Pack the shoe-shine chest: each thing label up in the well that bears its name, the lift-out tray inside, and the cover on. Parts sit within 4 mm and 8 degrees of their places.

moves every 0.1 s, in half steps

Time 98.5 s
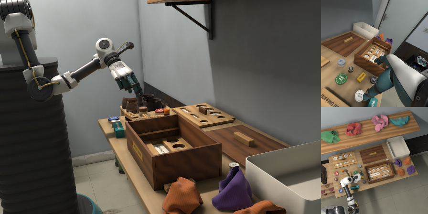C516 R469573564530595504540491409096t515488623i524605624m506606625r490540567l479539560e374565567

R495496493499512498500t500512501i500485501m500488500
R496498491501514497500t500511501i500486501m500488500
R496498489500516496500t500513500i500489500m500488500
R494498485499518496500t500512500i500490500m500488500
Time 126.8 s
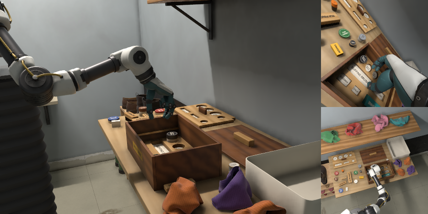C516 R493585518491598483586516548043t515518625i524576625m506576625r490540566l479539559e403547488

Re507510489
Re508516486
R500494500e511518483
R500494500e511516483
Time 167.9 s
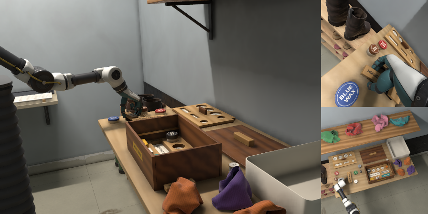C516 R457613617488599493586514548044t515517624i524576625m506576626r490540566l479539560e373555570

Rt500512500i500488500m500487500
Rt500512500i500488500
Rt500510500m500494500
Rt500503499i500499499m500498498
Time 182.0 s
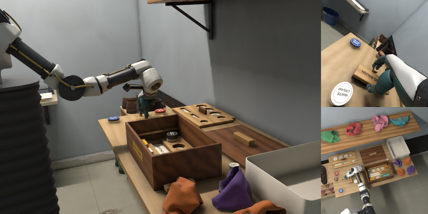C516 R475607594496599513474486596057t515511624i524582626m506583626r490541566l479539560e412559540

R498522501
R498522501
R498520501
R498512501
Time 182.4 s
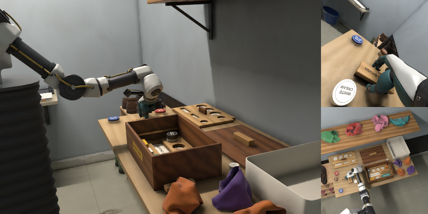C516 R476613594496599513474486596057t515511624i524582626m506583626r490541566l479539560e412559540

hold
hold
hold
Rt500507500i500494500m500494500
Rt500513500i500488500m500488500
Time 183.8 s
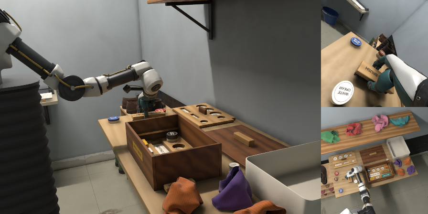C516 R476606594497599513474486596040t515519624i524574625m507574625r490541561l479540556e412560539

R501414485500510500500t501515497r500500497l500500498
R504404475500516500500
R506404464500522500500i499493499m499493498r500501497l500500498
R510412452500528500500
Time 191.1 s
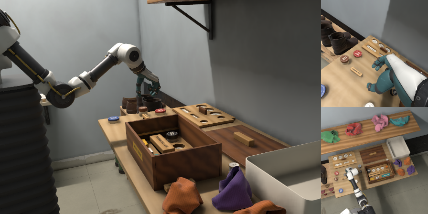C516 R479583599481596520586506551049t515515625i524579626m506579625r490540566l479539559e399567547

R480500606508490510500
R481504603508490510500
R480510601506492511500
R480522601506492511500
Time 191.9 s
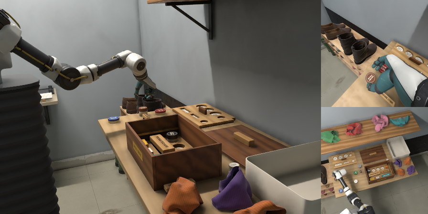C516 R471597637465590525578513561049t515515625i524579626m506579625r490540566l479539559e400554569

R497542510
R498518501
R497502499
hold
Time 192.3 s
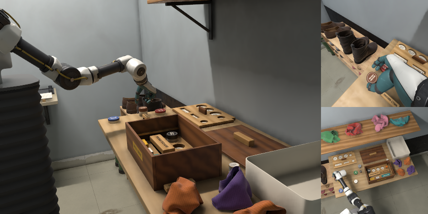C516 R471602637466591525578513561049t515515625i524579626m506579625r490540566l479539559e400554569

hold
R498502501t500497500i500503500m500504500
R498506501
R499508498t500497500
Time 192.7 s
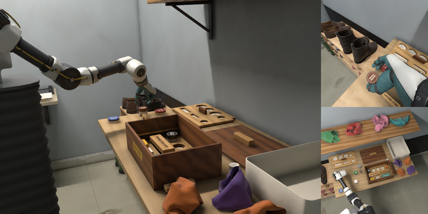C516 R471603637466591525578513561054t515512625i524581626m506582625r490540566l479539559e400554569

R499508498
R497510499
R496510501
R496512501
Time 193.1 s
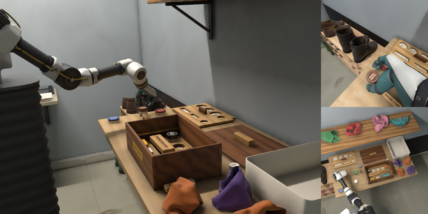C516 R471606637466591525578513561056t515512625i524582626m506582625r490540566l479539559e401554569

R498514501
R497516499
R498516501
R498516501
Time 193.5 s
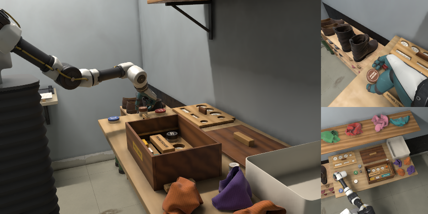C516 R472610637466591525578513561056t515512625i524582626m506582625r490540566l479539559e401553569

R498514501
hold
hold
hold
hold
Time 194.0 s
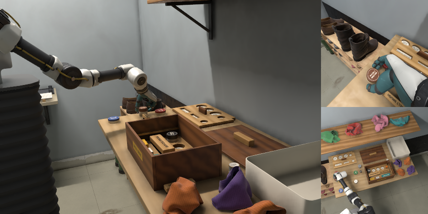C516 R472612637466591525578513561056t515512625i524582626m506582625r490540566l479539559e402553569

Rt500513500i500488500m500488500
hold
Rt500512500i500488500m500488500
Rt500502499i499499499m500499499
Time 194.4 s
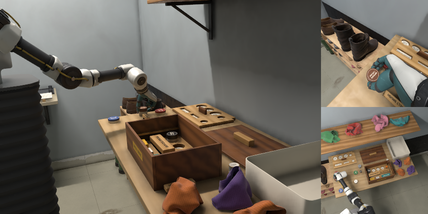C516 R472612637466591525578513561039t515519625i524572626m506573626r490540566l479539559e402553569

Rt501508498i499498499m500498498r500500498l500500498
Rt501515497i499496499m500496498r500500497
R497488499t501514497i499495499m500494498l501500497
R497472499t501514497i499492498m500492498r500500497
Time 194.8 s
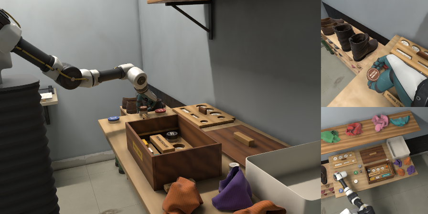C516 R472611637466591525578513561038t515521624i524573625m506574625r490540563l479539557e401553569

R499452498501502502500i499491498m500491498r500500497l501501498
R500434494l500500498
R501418485500504500500i499492499m500492498r500500497l500500498
R505408474500508500500
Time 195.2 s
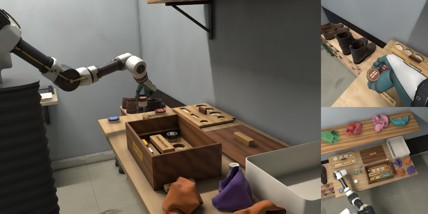C516 R472596634466590527580513559038t515520624i524572625m506573625r490540560l479539554e400555568

R511406460500512500500i499493499m500493498r500501497l500501498
R517412442498516501500
R521428426498520501500
R525444412498524501500t500515497r500501498l500501498
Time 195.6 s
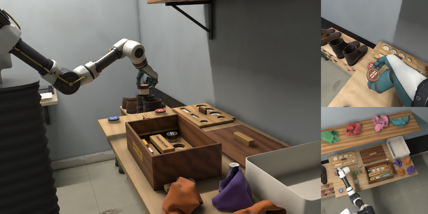C516 R477579621471591530587513547038t515520624i524572625m506573625r490541558l479540552e401557564

R527462402498526501500
R527478402498526501500
R529488400500528500500r499501499l500501500
R530494397500530500500
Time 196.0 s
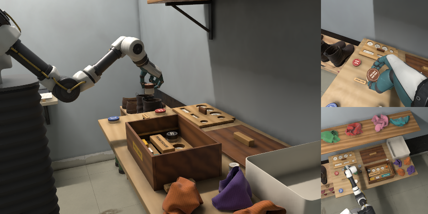C516 R483575602476591535594513530038t515520624i524572625m506573625r490542556l478541551e403563551

R530496397498530501500
R529496400498528501500
R529496400498528501500
R528496398498530501500
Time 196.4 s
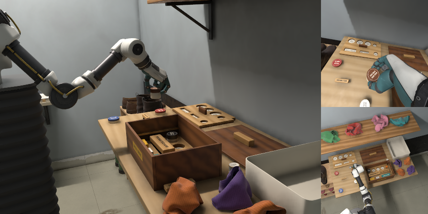C516 R490575579484591539599514508038t515521624i524572625m506573625r490542556l478542551e406565533

R528496398500530500500
R529496400500528500500
R527496400498528501500
R527496400498530501500
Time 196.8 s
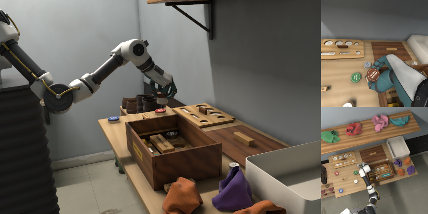C516 R498575554494591541598514484038t515521624i524572625m506573625r490542556l478542551e408564514

R529496400498530501500
R529498400498530501500
R527506400499528498500
R526518403500528500500
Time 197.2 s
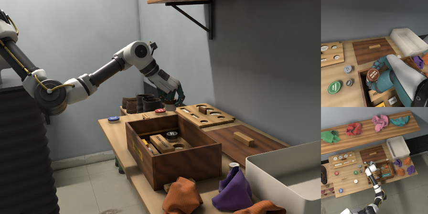C516 R504576534502591541592514465038t515521624i524572625m506573625r490542556l478542551e409558497

R522538417498524501500
R519560435498520501500
R510578458499514498500
R502586482499506498500
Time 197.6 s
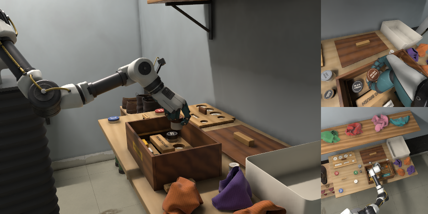C516 R509592519507591540586515451038t514521624i524572625m506573625r490542556l478542551e406557491

R498582494
R496572501
R497546503
R498516501
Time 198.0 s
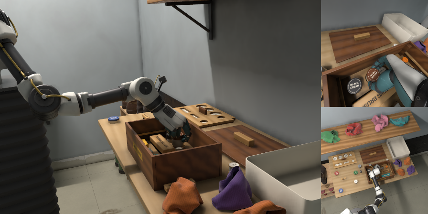C516 R509606519507591540586515451038t514521624i524572625m506573625r490542556l478542551e404562496

R498500501
hold
hold
R498494505
R500496506497502499500
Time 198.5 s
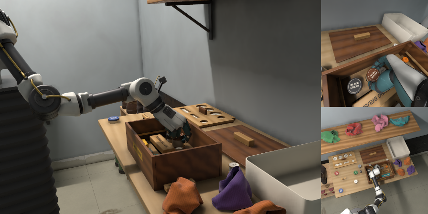C516 R509606519508591540586514451038t514521624i524572625m506573625r490542556l478542551e404562496

R500498504
R499502503t502514498i500493499r500501500
R498506501
R498510501
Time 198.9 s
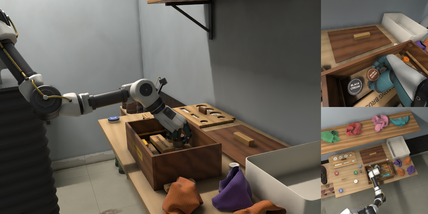C516 R510607519508592539585514450038t515520624i524572626m506573625r490543556l478542551e404563498

R496510501
R496508501
R498506501
R498504501
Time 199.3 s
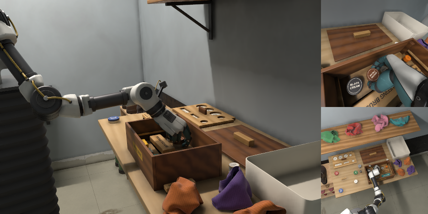C516 R510610520508592539585514450038t515520625i524572626m506573625r490543556l478542551e403563499

R498500501
hold
hold
Rt500507499i499497499m500496499
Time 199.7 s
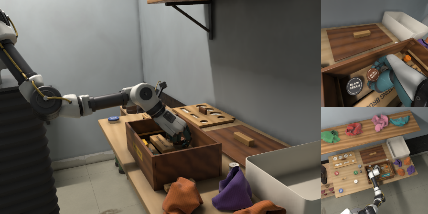C516 R510610519508592539585513450038t515520625i524572626m506573625r490543556l478542551e403563499

Rt499500500i500499500m500499500
Rt500498500i500502500m500502500
Rt500496500i500504500m500504500
Rt501493500i500509500m500508500r500499502l500499501
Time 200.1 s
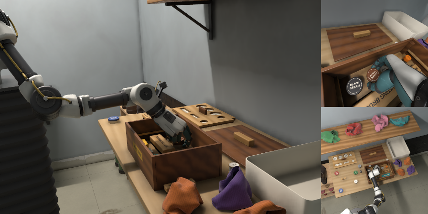C516 R509610519508592539585513450044t515517625i524575625m506576625r490543556l478542551e403563499

Rr500498504l501498505
Rt500497500i500504500m500506500r500499503l500499503
Rm500504500r500499506l501498505
R498490501l500499504
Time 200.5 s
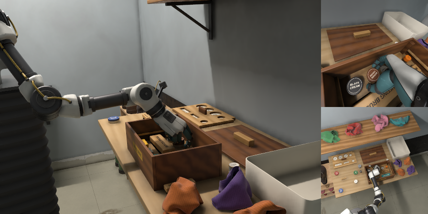C516 R509610520508592539585513450054t515513625i524581625m506582625r490541562l478540556e403563499

R498476501i499500500r500499505
R498458501m500499500r500500502
R498444501m500498500r500500502l501500501
R496428501l501500501
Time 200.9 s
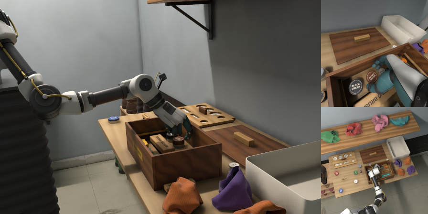C516 R510601520508592539585513450054t515513625i524581625m506582625r490540565l479539559e404562497

R498412501
R500410506500496500500m500499500
R503422518498492501500
R508440538496486500500
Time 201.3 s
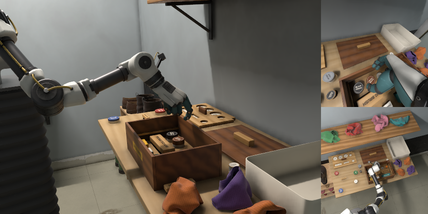C516 R510585521508592538587513452053t515513625i523581625m506581625r490541566l479539559e408557493

R513464563491478499500
R518482583489470498500
R520492593488466496500
R521498595488466496500
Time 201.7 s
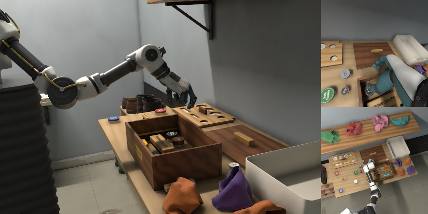C516 R514581537501595532595509470053t515513625i523581625m506581625r490541566l479539559e414558510

R520502593489466493500
R518512594489466493500
R517530590489466493500
R515550580491470493500
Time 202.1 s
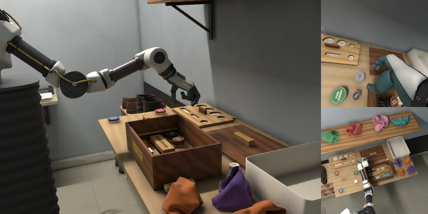C516 R519586560497597523600503499053t515513625i523581625m506581625r490541566l479539559e418555529

R511568558495478493500
R505574537498488494500
R500568517499494496500
R498546505
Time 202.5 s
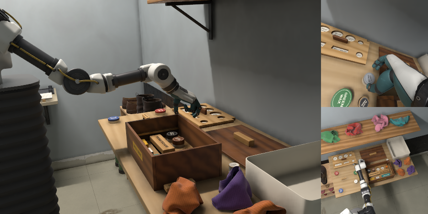C516 R521602566498598520600501508053t515513625i523581625m506581625r490541566l479539559e418554537

R497518499
hold
hold
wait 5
R496502500t500498500i500501500m500502500
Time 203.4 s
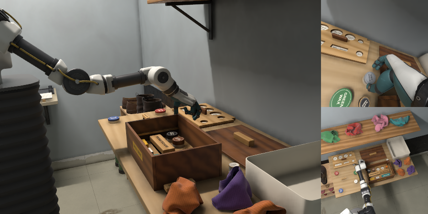C516 R521603566498598521600500507053t515513625i523581625m506581625r490541566l479539559e418554537

R496510500
R496516500
R496514501i500501500
R496516501
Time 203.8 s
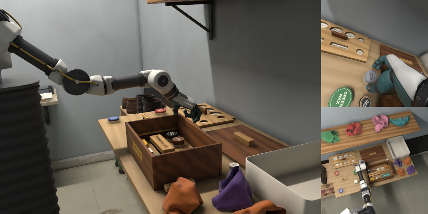C516 R520606566498598521600500507056t515511625i524582625m506582625r490541566l479539559e418554537

R496516501
R498516501
R498514501
R496508500
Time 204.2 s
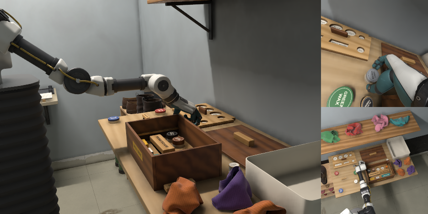C516 R520611566498598521600500507057t515511625i524582625m506583625r490541566l479539559e419553538

hold
hold
hold
Rt500512500i500488500m500488500
hold
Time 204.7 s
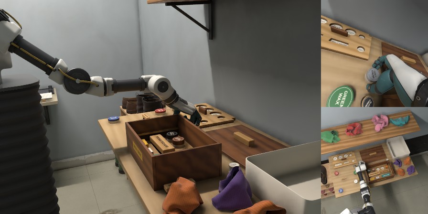C516 R520612566498598521600500507053t515513625i524580626m506580625r490541566l479539559e418554538

Rt500511500i500488500m500488500
Rt500499500i500497500m500498500
Rt500505499i500498499m500499499
Rt501512497i499496498m500497498r500500497l500500498
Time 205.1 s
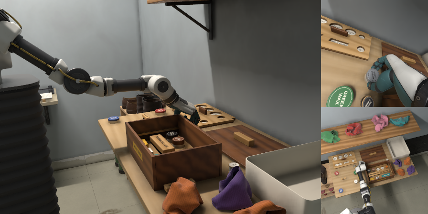C516 R520612566498598521600500507040t515518625i524572626m506572625r490541566l479539559e418554538

Rt501517496i499494498m500495498
Rt501515497i499493499m500494498r500500497l501500497
R498486501i499492499m500492498r500500497l501501497
R498470501i499491499
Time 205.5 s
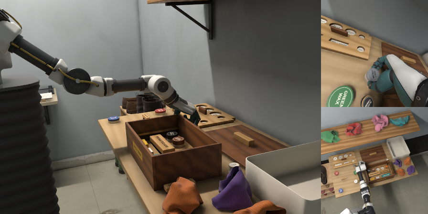C516 R520611566498598521600500507037t515521624i524573625m506573625r490540562l479539556e418554538

R497452499r500500497l500500498
R496434495r500500497l500500498
R495418487500504500500
R493406477500508500500m500493498r500501497l500501498
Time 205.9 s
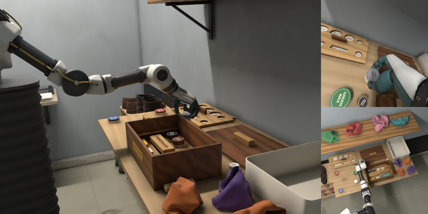C516 R520599565499598521600500506037t515520624i524572626m507572625r490540559l479540554e418555535

R492404462500512500500
R493408447500516500500
R491422431501520502500r500501499l500501499
R490442416501524502500
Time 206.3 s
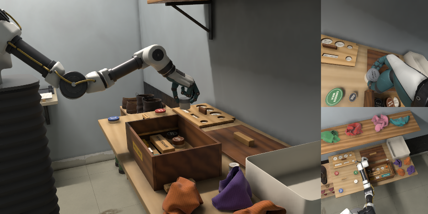C516 R519580553501598521600500494037t515520624i524572626m507572625r490541557l478541552e418556527

R488458404500528500500
R486476401500530500500r499501499l500500499
R487488396500532500500
R487496396501532502500
